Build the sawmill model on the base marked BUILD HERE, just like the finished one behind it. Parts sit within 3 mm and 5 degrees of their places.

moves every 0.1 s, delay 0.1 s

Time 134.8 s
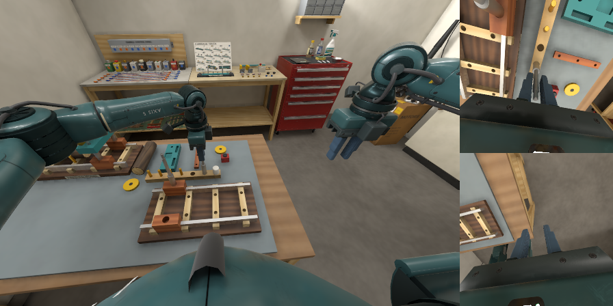C542 R570570325499600500600501508030e625531274 L474597352500600500490500600009e416539303

hold
hold
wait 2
L500491500
L500481500
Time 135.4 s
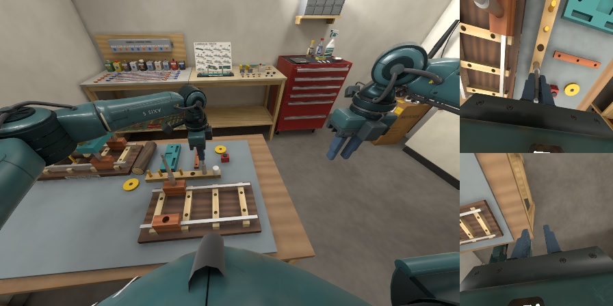C542 R570570325499600500600501508030e625531274 L474596352500600500490500600009e416538303

L500476499
L499474496
L495470487e490481495
L491468475
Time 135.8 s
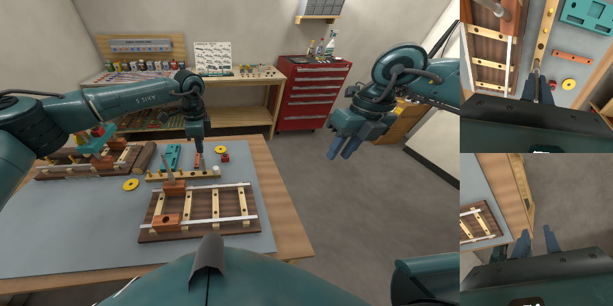C542 R570571325499600500600501508030e625531274 L473584349500600500490500599009e414532302

L487472461
L483479452
L481485448
L481488446
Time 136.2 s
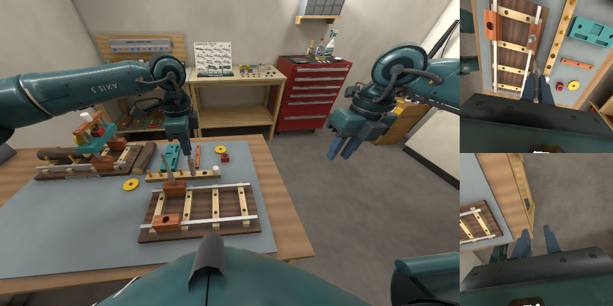C542 R570571325499600500600501508030e625531274 L466575330500600501490499600009e400527294

L482489446499501500500
L482491447
L483493452
L486498459e480497479
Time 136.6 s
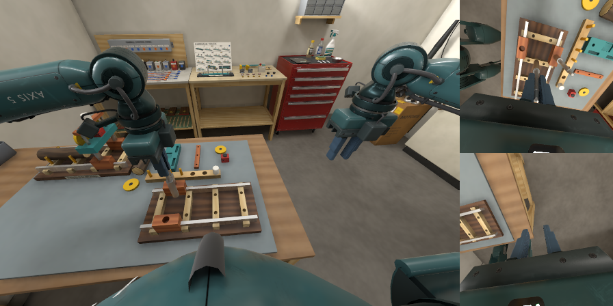C542 R570571325499600500600501508030e625531274 L458570307501600501491499600009e387525283

L491507471
L494514481
L497515492
L499511498
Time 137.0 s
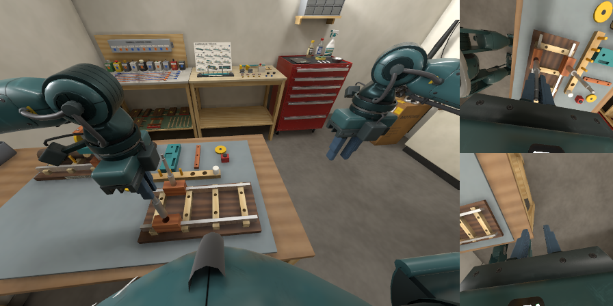C542 R570571325499600500600501508030e625531274 L455575298500600500491500600009e382527279

L500506500
hold
hold
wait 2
L499503500501501500500
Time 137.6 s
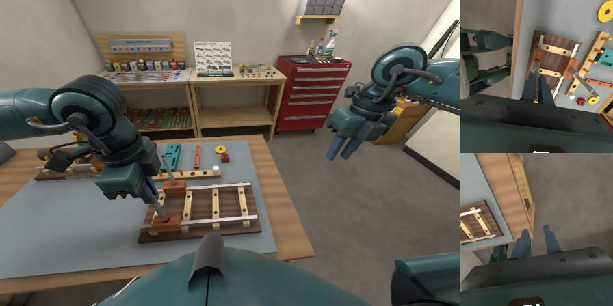C542 R570571325499600500600501508030e625531274 L455577298500600500491500600009e382528279

L499507500
L499507500
L500504500
L500503500
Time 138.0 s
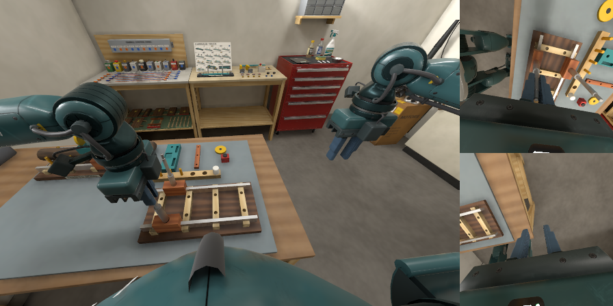C542 R570571325499600500600501508030e625531274 L455579298500600501492499600009e382529278

L500503500
hold
hold
hold
L500507499
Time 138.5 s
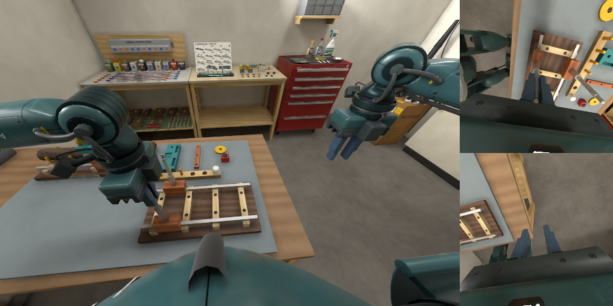C542 R570571325499600500600501508030e625531274 L455580298501600501492499600009e382530278

L500514499
L500513500
L500509500500500500510
hold
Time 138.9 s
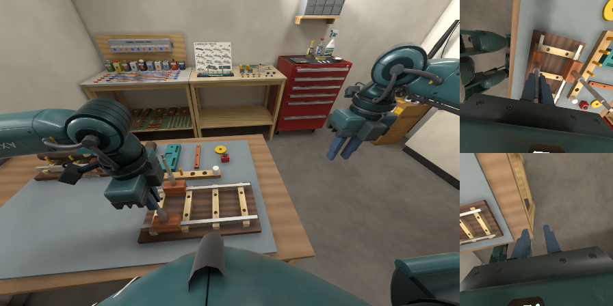C542 R570571325499600500600501508030e625531274 L455585298501600501492499600009e382532279

hold
hold
hold
hold
hold
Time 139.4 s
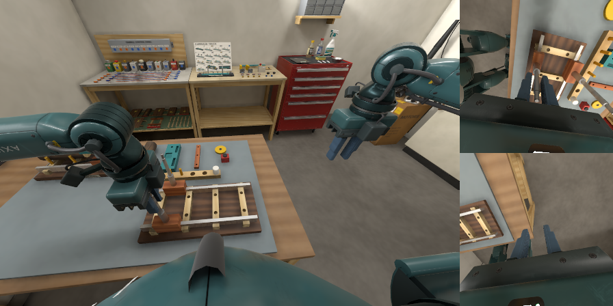C542 R570571325499600500600501508030e625531274 L455585298500600501492499600019e382532279

L500491500
L500482500
L500477500
L500475500
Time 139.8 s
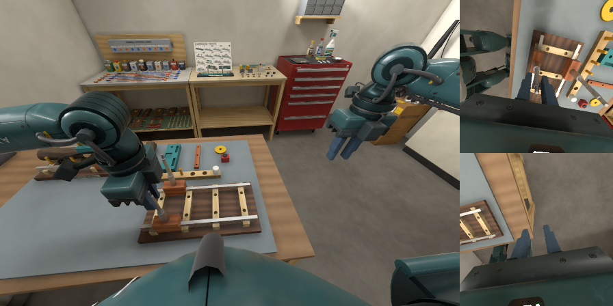C542 R570571325499600500600501508030e625531274 L455579298500600501492499600019e382529278

L499468503e502483498
L497463509e503481498
L492474527e503491501
L488489546500500500507e505500506
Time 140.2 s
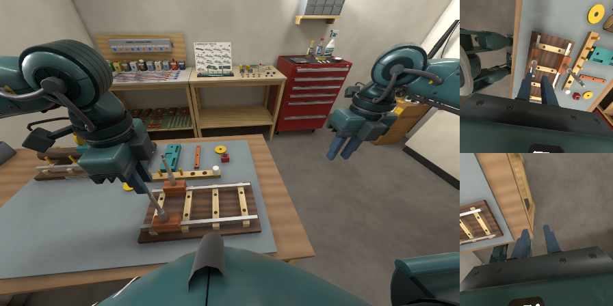C542 R570571325499600501600501508030e625531274 L453565304501600501492499600019e383523278

L485501555e506505509
L484507557e509506512
L484511556e511508514
L485515555e513508515
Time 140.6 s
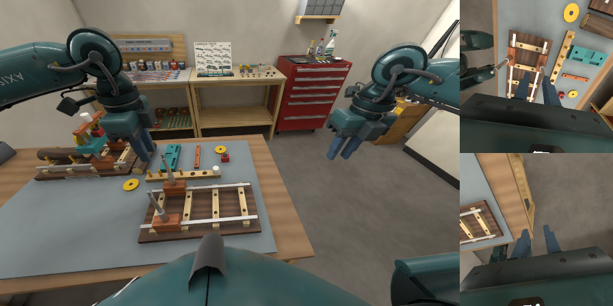C542 R570571325499600501600501508030e625531274 L446567328501600500492500600026e387526283

L486524552e514511516
L488533546e514513515
L492544533
L495551520
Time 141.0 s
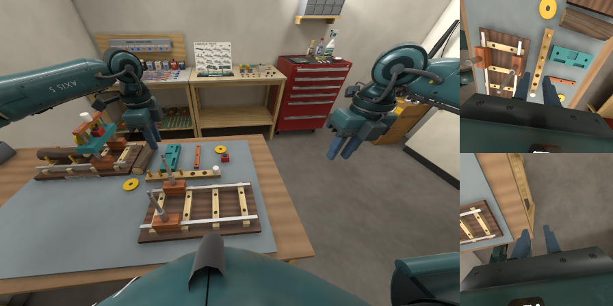C542 R570570325499600500600501508030e625531274 L441580347501600500492500600026e393531289

L498550510
L500546503
L501537500
L501529500
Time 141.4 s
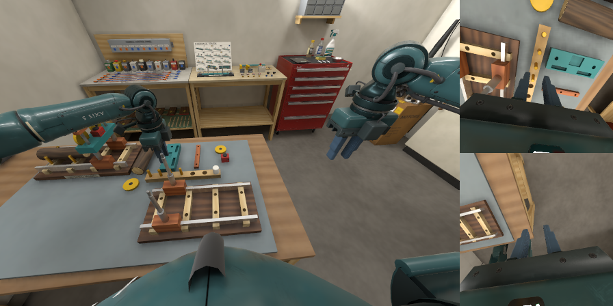C542 R570570325499600500600501508030e625531274 L441601349500600501492499600026e393540291

L500520500
L500512500
L500506500
hold
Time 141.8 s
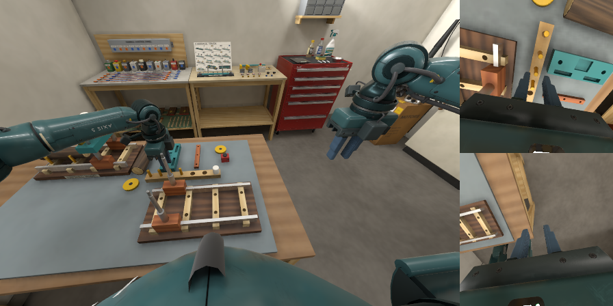C542 R570570325499600500600501508030e625531274 L441606349500600501492499600026e394543291

hold
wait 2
L500507500500500499500
L500515499
L499520499
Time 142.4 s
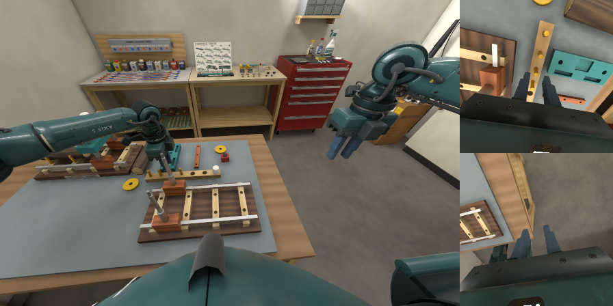C542 R570570325499600500600501508030e625531274 L441608349501600501492499600026e394544291

L500518500
L500514500
L500509500
L500504500
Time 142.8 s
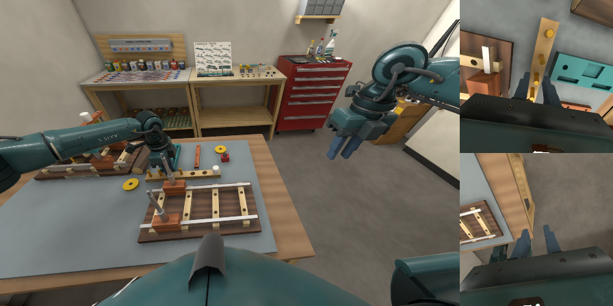C542 R570570325499600500600501508030e625531274 L441615349501600501492499600026e394547291

hold
hold
L500500500500500500474
hold
hold
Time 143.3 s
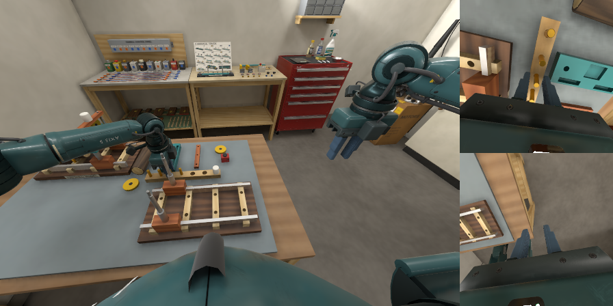C542 R570570325499600500600501508030e625531274 L441616349501600501492499600020e394547291

hold
hold
hold
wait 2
L500490500
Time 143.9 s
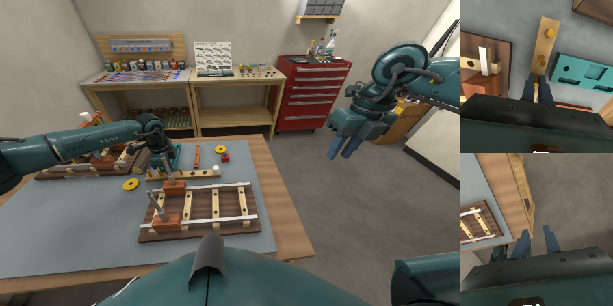C542 R570570325499600500600501508030e625531274 L441616349501600501492499600008e394547291

L500480500
L500473500
L501469499
L505460498
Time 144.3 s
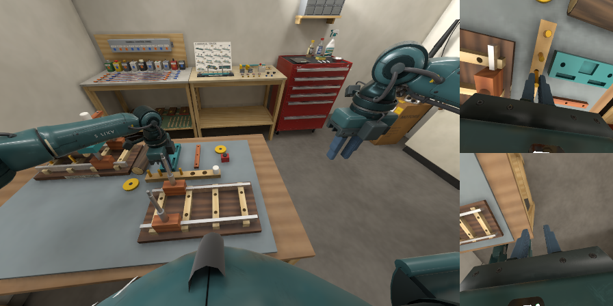C542 R570570325499600500600501508030e625531274 L441607349501600501492499600008e393543290

L513454495
L531461490e510479507
L548474484
L557490481
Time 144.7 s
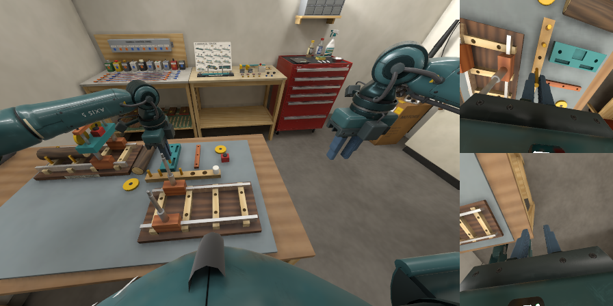C542 R570570325499600500600501508030e625531274 L451590346501600501492499600008e398535294

L559501480
L560507480
L560509480
L559510481
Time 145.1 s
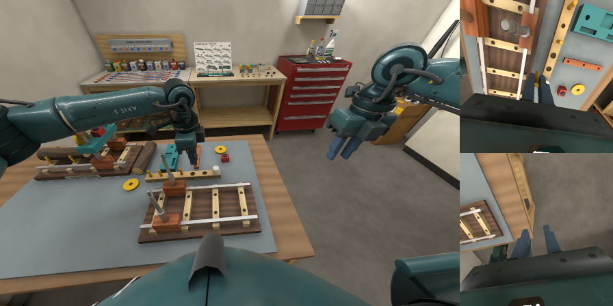C542 R570570325499600500600501508030e625531274 L480591336501600501492499600008e412536301

L557511481
L552511482
L546513484
L533517489
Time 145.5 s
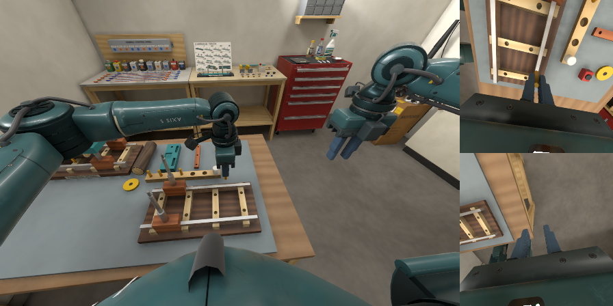C542 R570570325499600500600501508030e625531274 L501595329501600501492499600008e430538306

L521520494
L509518497
L503513500
L500507500
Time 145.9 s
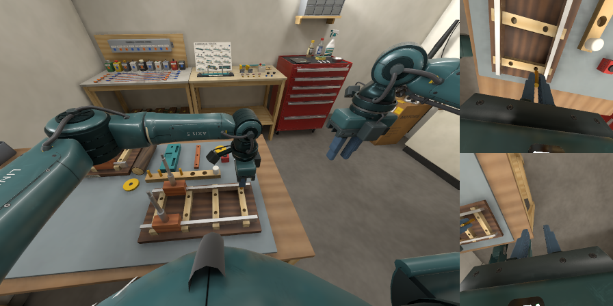C542 R570570325499600500600501508030e625531274 L509604326501600501492499600008e436542307

hold
hold
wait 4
L500499501
hold
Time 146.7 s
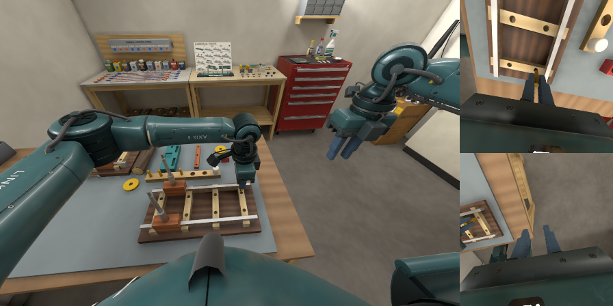C542 R570570325499600500600501508030e625531274 L509604326501600501492499600008e436543307

L500500500
hold
hold
L500505499499499499500
L501509498
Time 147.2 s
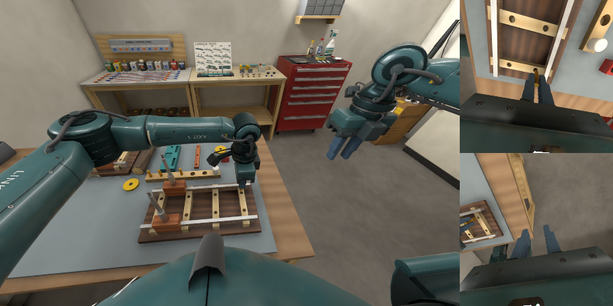C542 R570570325499600500600501508030e625531274 L509606326502600500491500600008e435543307

L501508499
L501505500
L500504500
L500503500
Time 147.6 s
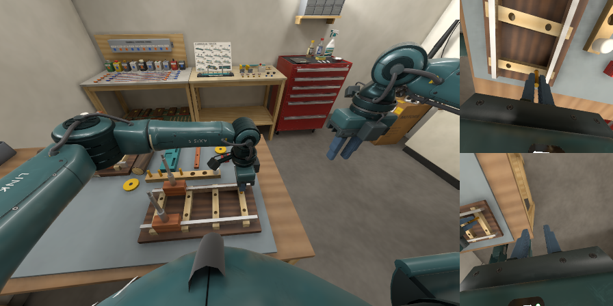C542 R570570325499600500600501508030e625531274 L509608326502600500491500600008e436545307

L500502500
hold
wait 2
L500504500
L500509500
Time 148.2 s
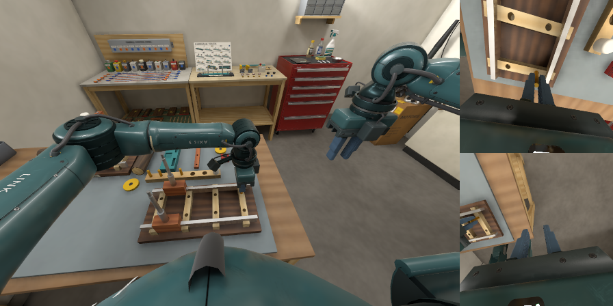C542 R570570325499600500600501508030e625531274 L509608326502600500491500600008e436545307

L500508500
L500505500500500501510
L500503500
hold
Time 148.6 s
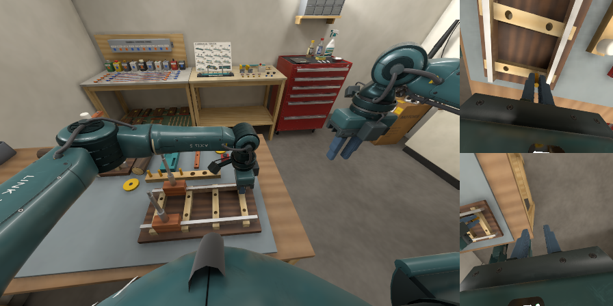C542 R570570325499600500600501508030e625531274 L509611326501600500491500600017e436547307

hold
hold
hold
L500491500
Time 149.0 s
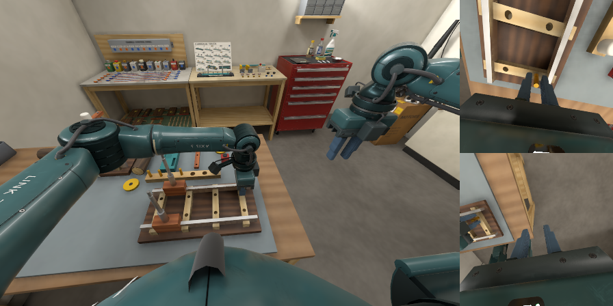C542 R570570325499600500600501508030e625531274 L509612326501600500491500600018e436547307

L499482500
L498476500
L495474501
L484472504
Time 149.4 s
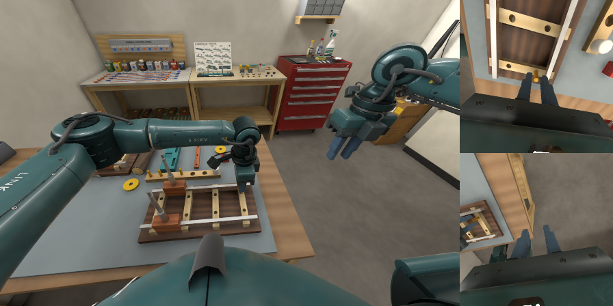C542 R570570325499600500600501508030e625531274 L509604326501600500491500600018e435542307

L471470507500500500507
L458472510
L450476512
L447478512
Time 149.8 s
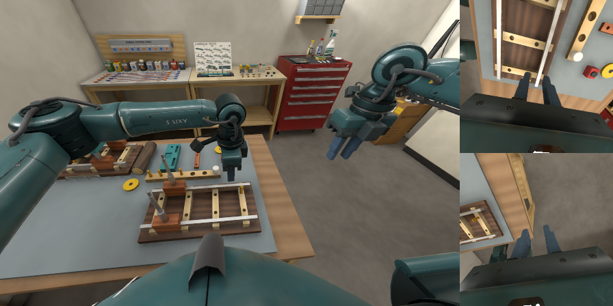C542 R570570325499600500600501508030e625531274 L491590330502600500491500600025e420536304

L446478513e460486484
L446478513
L446478513
L447478513
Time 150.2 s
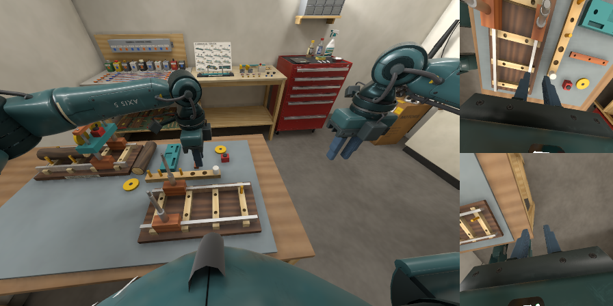C542 R570570325499600500600501508030e625531274 L470581335502600500491500600025e402531296

L447477513
L446478513
L446480513
L445484514
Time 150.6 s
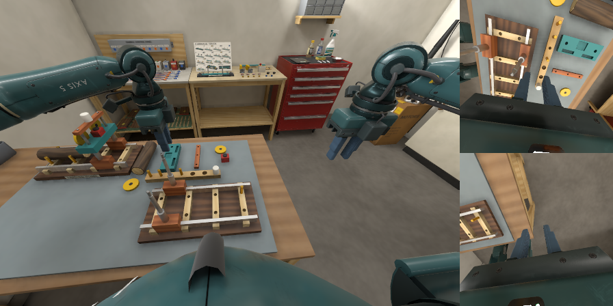C542 R570570325499600500600501508030e625531274 L443570342502600500491500600025e391528288

L446492513
L452512511
L462532509
L479548506
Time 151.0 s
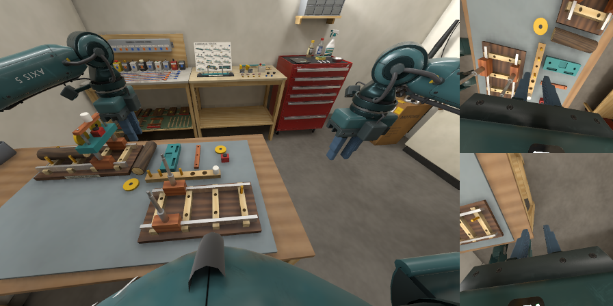C542 R570570325499600500600501508030e625531274 L424572346502600500491500600025e385532282

L493554503500500501500e497518499
L500552501
L501546500
L501537499
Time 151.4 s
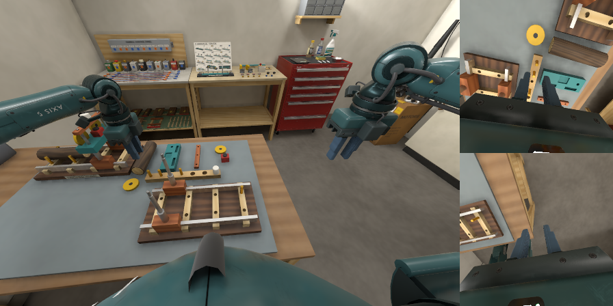C542 R570570325499600500600501508030e625531274 L421595347501600500491500600025e384540282

L501529500
L501520500
L500513500
L500506500
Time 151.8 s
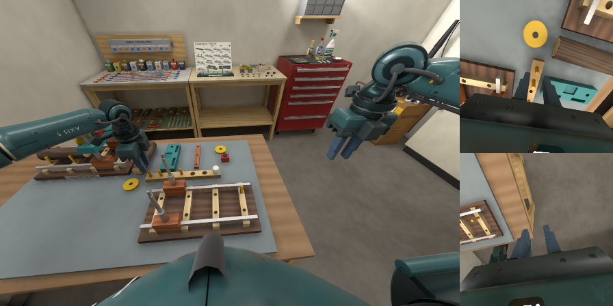C542 R570570325499600500600501508030e625531274 L421606347501600500491500600025e384544282

hold
hold
hold
hold
L499507501
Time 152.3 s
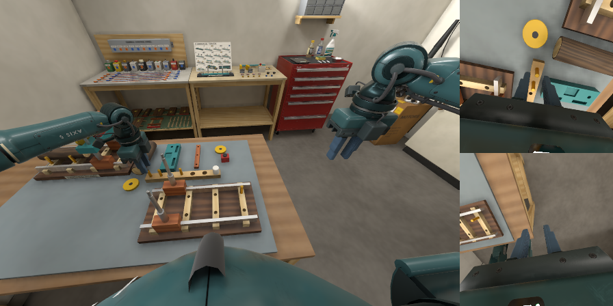C542 R570570325499600500600501508030e625531274 L421607347501600500491500600025e384544282

L499514501500501501500
L500518501
L500516500
L500512500
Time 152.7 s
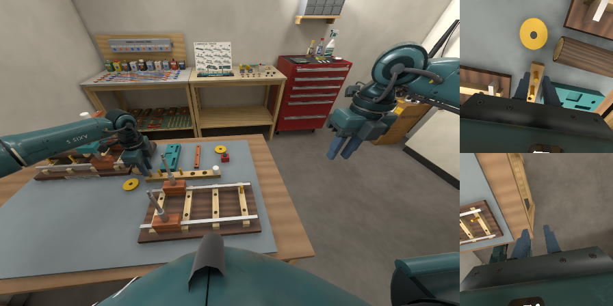C542 R570570325499600500600501508030e625531274 L421614348500600500492500600025e385547283

L500508500
hold
L500501500
L500500500500500500474
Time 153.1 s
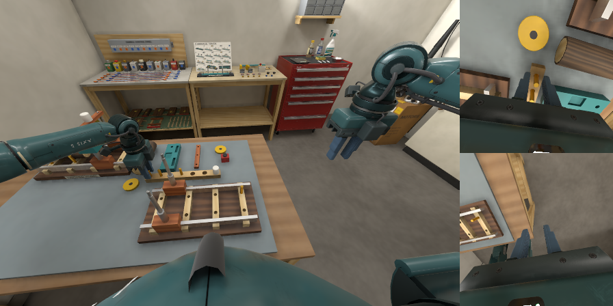C542 R570570325499600500600501508030e625531274 L421616348500600500492500600025e385548283

hold
hold
hold
hold
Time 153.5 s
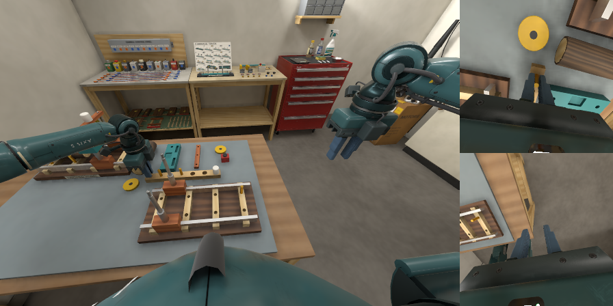C542 R570570325499600500600501508030e625531274 L421616348500600500492500600008e385548283

hold
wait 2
L500490500
L500480500
L500474500
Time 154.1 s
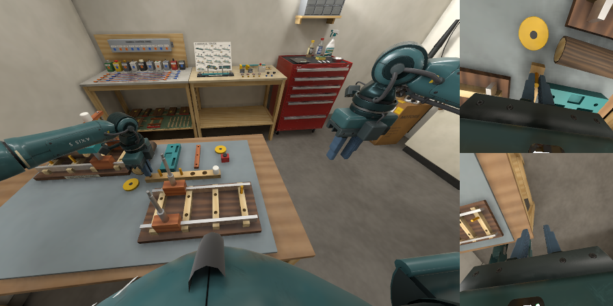C542 R570570325499600500600501508030e625531274 L421612348500600500492500600008e385546283

L500470500
L499461500
L500451500
L501443500e502474502
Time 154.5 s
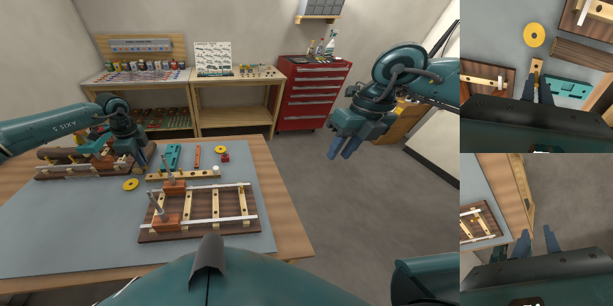C542 R570570325499600500600501508030e625531274 L421595348500600500492500600008e384539282

L504440499
L517445494
L533455489
L546470485
